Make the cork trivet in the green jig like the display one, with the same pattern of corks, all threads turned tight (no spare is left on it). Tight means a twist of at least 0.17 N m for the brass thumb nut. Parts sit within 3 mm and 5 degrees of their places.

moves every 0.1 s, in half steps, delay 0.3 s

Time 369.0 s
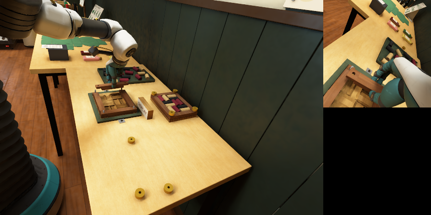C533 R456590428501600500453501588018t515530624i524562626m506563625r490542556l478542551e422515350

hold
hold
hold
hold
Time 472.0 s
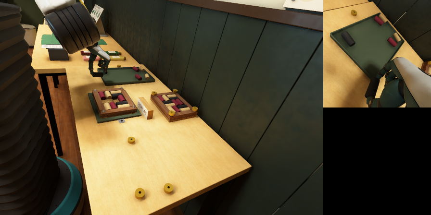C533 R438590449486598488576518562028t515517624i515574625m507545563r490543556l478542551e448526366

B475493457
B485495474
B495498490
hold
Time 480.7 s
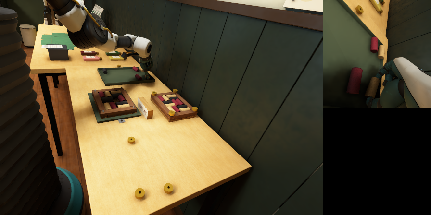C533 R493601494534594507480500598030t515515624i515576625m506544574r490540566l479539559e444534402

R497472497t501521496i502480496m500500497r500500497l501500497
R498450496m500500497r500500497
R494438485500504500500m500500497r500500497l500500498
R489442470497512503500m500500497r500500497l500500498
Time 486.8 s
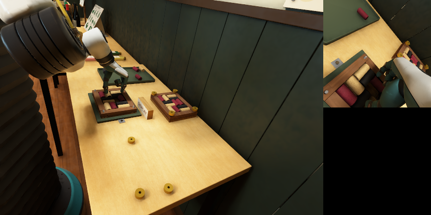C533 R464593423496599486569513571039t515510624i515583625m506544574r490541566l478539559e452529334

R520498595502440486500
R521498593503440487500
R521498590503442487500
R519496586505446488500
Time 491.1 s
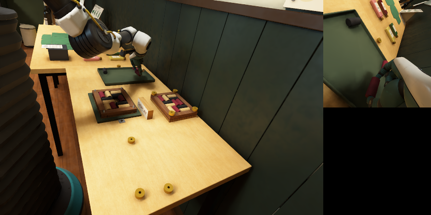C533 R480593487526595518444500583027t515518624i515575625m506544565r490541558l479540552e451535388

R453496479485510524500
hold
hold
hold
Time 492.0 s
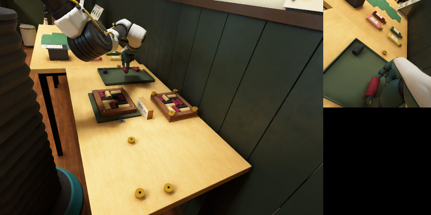C533 R464590479500600499455501589027t515518624i515575625m506545563r490542556l478542551e452536384

B463497500
B452496499
B443495499
B439495500
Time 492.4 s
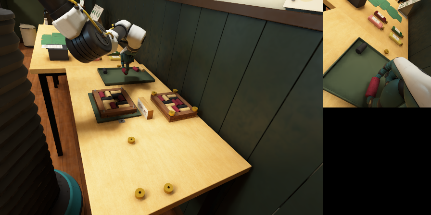C533 R464590471500600499455501589027t515518624i515575625m506545563r490542556l478542551e453536374

B435495500
B436495499
R496498502 B440495499
B446495500
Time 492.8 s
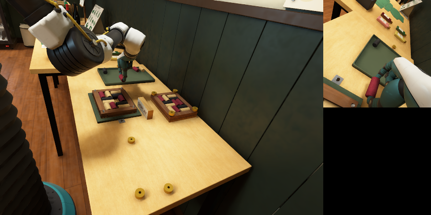C533 R465590444501600500455501589027t515518624i515575625m506545563r490542556l478542551e453536348

B453496500
B462497500
B476498499
B488499499
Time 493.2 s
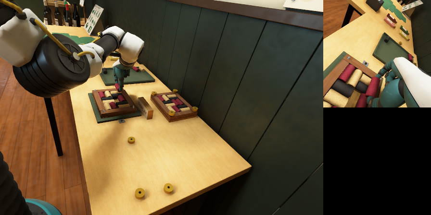C533 R466590419501600500455500589027t515518624i515575625m506545563r490542556l478542551e454536324

hold
hold
hold
hold
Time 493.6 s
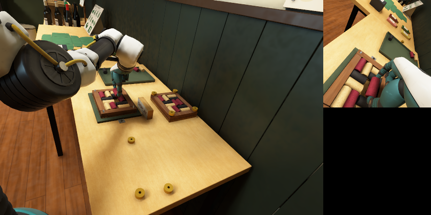C533 R466590413500600500455500589027t515518624i515575625m506545563r490542556l478542551e453536318

hold
hold
hold
hold
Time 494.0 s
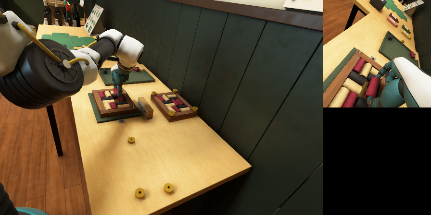C533 R466590413500600499455501589027t515518624i515575625m506545563r490542556l478542551e454536318

R496498505502498501500
R492504506
R493524505502498501500
R495540503503498500500
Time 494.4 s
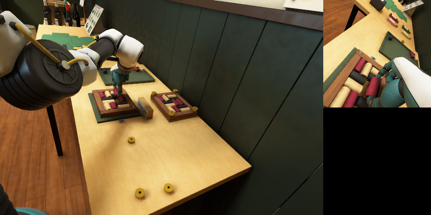C533 R466590413500600500455501589027t515518624i515575625m506545563r490542556l478542551e454536317

R497532500
R497512500
R498500499500500500500
hold
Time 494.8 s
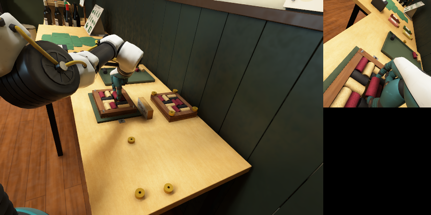C533 R465596414500600501453499588027t515518624i515575625m506545563r490542556l478542551e451537320

hold
Rt500510498i501490498
R498494499t500501500i500499500
Rt500498500i500502500
Rt500496500i500504500
Rt500493500i500507500m500499503r500499502l500499501
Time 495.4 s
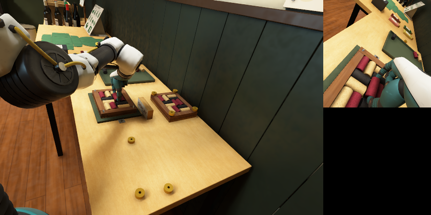C533 R465597414499600501453499588028t514517624i515575625m506545563r490542556l478542551e451537320

Rm500500506r501497503l501497503
Rt500497500m500500506r500499506l501498505
Rt501499500m500500506r500499504l500499503
R497490500m500499505r500500503l500500502
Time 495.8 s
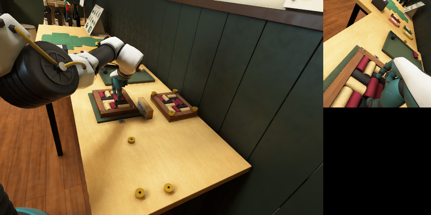C533 R466596414500600501453499588036t514512624i515581625m506544564r490542557l478541551e451537320

R497480500m500499504r500500502l500500502
R498464499m500500503r500500502
R498450499r500500502
R498452499m500500501r500500502l501500502
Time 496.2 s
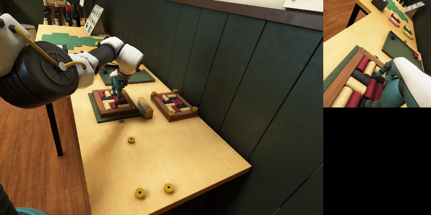C533 R465595414499600501453499588039t515510624i515583625m506544572r490540562l478539556e452537319

R498470499r500500502
Rr500500502
R497496500l500500501
Rl500500501
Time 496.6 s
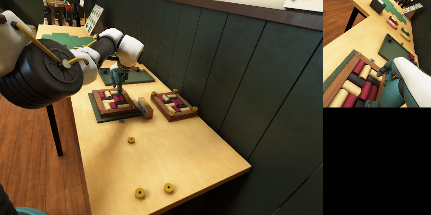C533 R466588414500600501453499588039t515510624i515583625m506544574r490540564l479539558e455535318

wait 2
Ri501501500
Rt500495501i502507501m500501511
Rt500487501i505512501m499512533
Rt500481499i506518499m499541547
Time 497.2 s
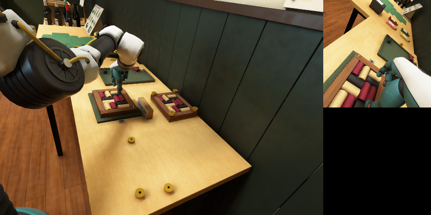C533 R465587414500600501453499588039t515510624i515584625m506544574r490540566l479539559e455535318

Rt500483498i506512499m500555539
Ri505510498m501549517
Rm501528502
hold
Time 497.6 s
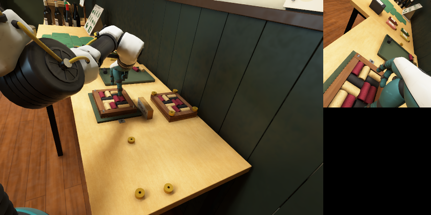C533 R465587414500600501453499588083t515492624i521601625m505578623r490540566l479539559e455535318

hold
hold
R508498475500486500500t500517501i500489501m500487500
R518502450500470500500i500488501
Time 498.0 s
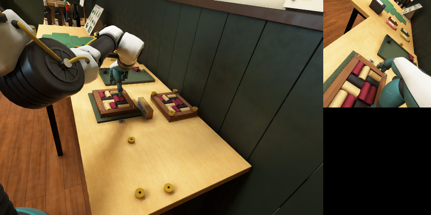C533 R465587414500600501453499588096t515488623i524606624m506605625r490540566l479539559e455535318

R536506420500450500500i500487500m500488500
R541506401500438500500t500512500i500489500m500488500
R547506388500430500500t500514500i500488500m500488500
R547506385498428499500t500507500i500487500m500488500
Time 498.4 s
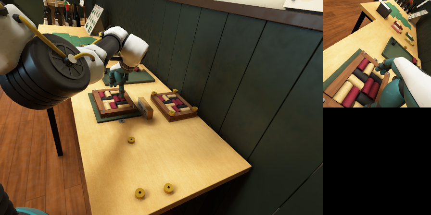C533 R469588406499600501438499579075t515504624i524593625m506593625r490540566l479539559e461531313

R549508382497426500500t500504500i500494500m500495500
R550508378497422500500t500503500i500495500m500495500
R551508373497420500500i500497500
R550510378500422500500m500498500
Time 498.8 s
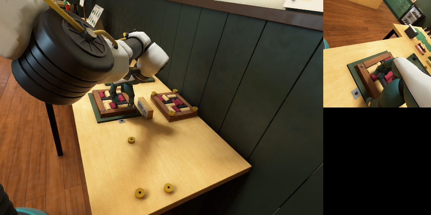C533 R479590384500600501409500541051t515514624i524579625m506580625r490540566l479539559e471521307

R537516406500440500500t501514498i499492499m500493498r500500498l500500498
R523520441498462499500t500505500i500497500m500497500r500500499l501500500
R509530471497482500500t499498500i500501500m500500501r500500501
R502532488t499493501r500500501l500500501
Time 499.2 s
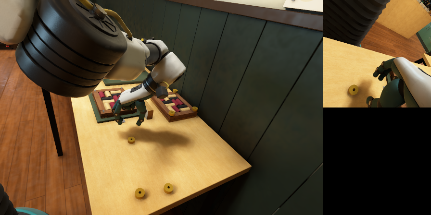C533 R488593364500600501400500497045t515517624i524576625m506577625r490540566l479539559e475517304

R497522497
hold
hold
hold
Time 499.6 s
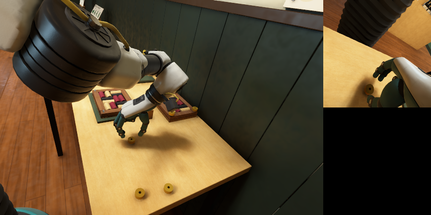C533 R490599358499600500401499485043t515518624i524576625m506576626r490540566l479539559e472521306

R497512500500498497500t500506500i500495500m500494499
R499526502
R499526502t500506500
R499514502t500505500i500495500m500496500
R498504499t500504500m500496500
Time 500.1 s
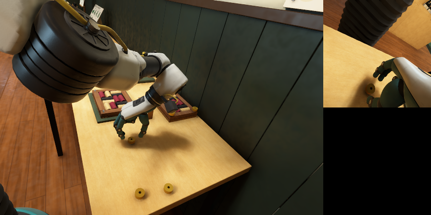C533 R490600358500600500401500485041t515519624i524575625m506575626r490540566l478539559e471522306

Rt500504500i500495500m500496500
Rt500504500i500495500m500496500
Rt500505500i500495500m500496500
Ri500495500m501496500
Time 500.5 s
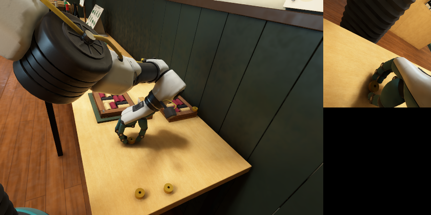C533 R490604358500600500401500484026t515526624i524568625m506567625r490540566l478539559e469524309

Rt500499500i500499500m501496500
Rt500504498i499498499m500499499
R497492500t501509497i499497499m499498499r500500498l500500498
R497470500t501514496i499496498m499497498r500500497l501500497
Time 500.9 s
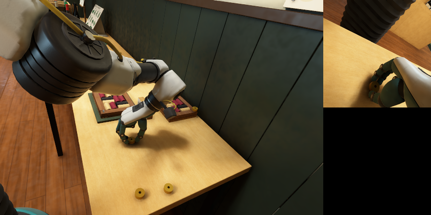C533 R490604358500600500401500484020t515529625i524564626m506564625r490540566l478539559e469524309

R496446502t501512497i499495498r500500497
R485436508t501510497m500495498r500500497l501501497
R471440522t500509498i499494499r500500497
R441458552500498500500r500500497l500500498
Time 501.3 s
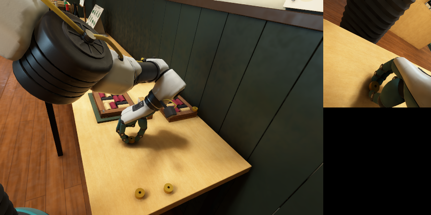C533 R490601359501600500401501484018t515531624i524564625m506564625r490540564l479539557e471521306

R412476580500494500500r500500497l500500498
R391486599500494500500
R390488600500494500500t501510497r500501497l500501498
R404490586500494500500
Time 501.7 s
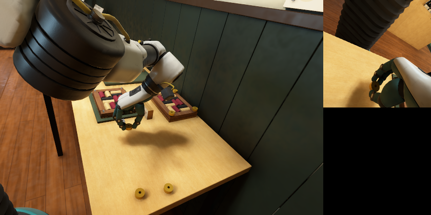C533 R485592363501600500401501484018t515531624i523563625m506563625r490540561l479540555e473519304

R422492571
R455494541500498500500r499501499l500501499
R482496516
hold
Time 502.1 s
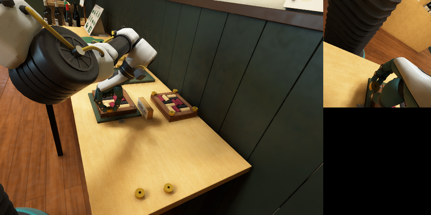C533 R463590384501600500402501479018t515531624i523563625m506563625r490541557l479541552e457533321

Rr500501499
hold
R497496497
R497498497
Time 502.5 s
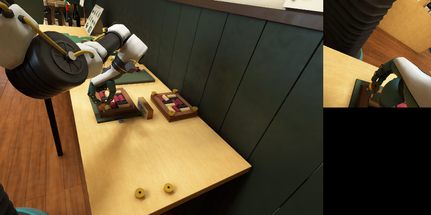C533 R459590387501600500402501478018t515531624i523563625m506563625r490541557l478541552e455534323

R500508497499500502500
R501518498497500503500
R500520500
R497516500
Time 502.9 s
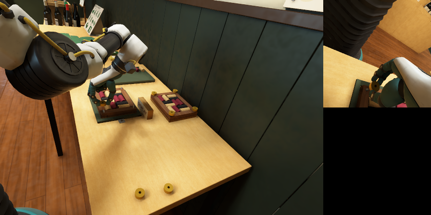C533 R459590387501600500402501478018t515531624i523563625m506563625r490542556l478542551e454534323

R498508499
R498504499
R498504499
R497504497
